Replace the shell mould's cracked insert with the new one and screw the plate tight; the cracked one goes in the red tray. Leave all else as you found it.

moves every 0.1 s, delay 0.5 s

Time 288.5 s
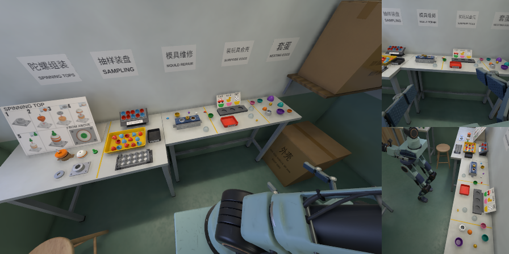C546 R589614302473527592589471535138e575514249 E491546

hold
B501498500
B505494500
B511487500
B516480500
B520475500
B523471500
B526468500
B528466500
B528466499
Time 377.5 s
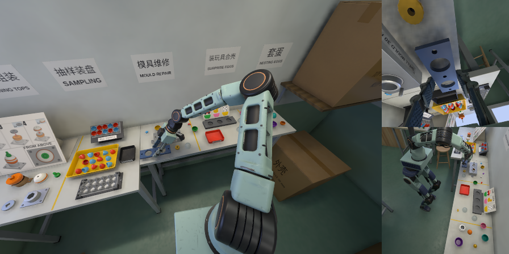C546 R452664362444582486523499403055e556555343 E491546

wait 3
R501499499
R501501499
R501503500
R500504500
R500504500
R500503500
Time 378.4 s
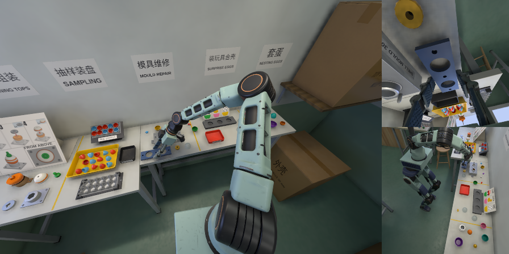C546 R452666362444582486523499403055e555556344 E491546

R500503500
R500498500
hold
hold
hold
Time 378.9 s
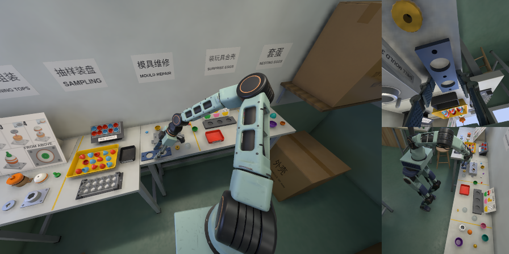C546 R452669362444582486523499403055e555557345 E491546

hold
R501499500
R501499499500500500510
R500500499
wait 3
R501500500
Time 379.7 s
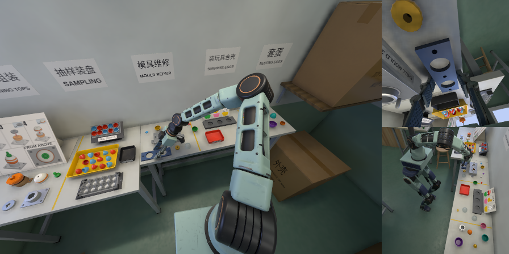C546 R452669362444582486523500403055e555557345 E491546

hold
hold
R500498500
R503488500
R506475501
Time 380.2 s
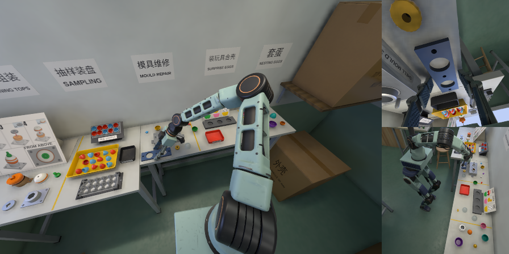C546 R452669362444582486523499403066e554557345 E491546

R510464504501502500500
R514459509501505500497
R519464514500511500500
R522476519499515501497
R522486521499518501500
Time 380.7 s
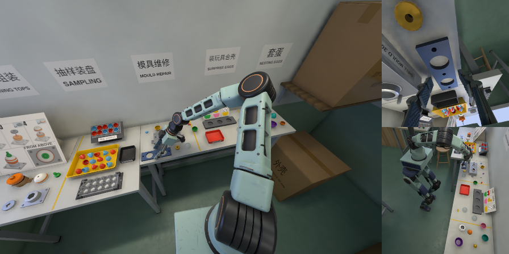C546 R453665361444582486523499403066e555556344 E492546

R521492522500519500497
R520494521500518500500
R521494522500518500500
R521494521500518500500
R521495521500519500495
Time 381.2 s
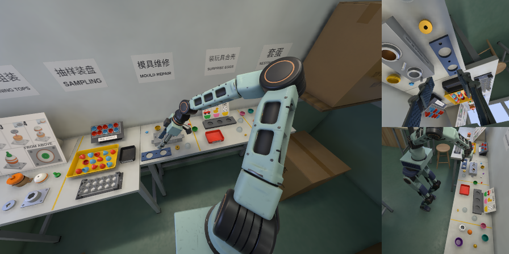C546 R462648368442582497505500400061e563542333 E492546

R520496521500519500500
R519498520500517499500
R514503519500514499500
R508507516500511500500
R503508509500506500500
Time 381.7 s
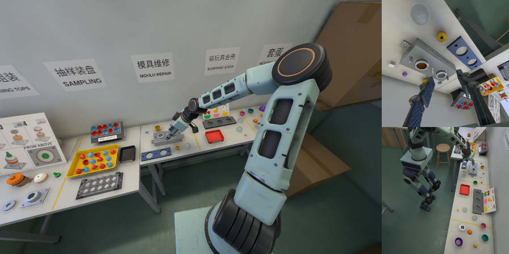C546 R474644380445581518470500405056e565533325 E491546

R500507504
R499504501500501500500
hold
hold
R497507501500500499497
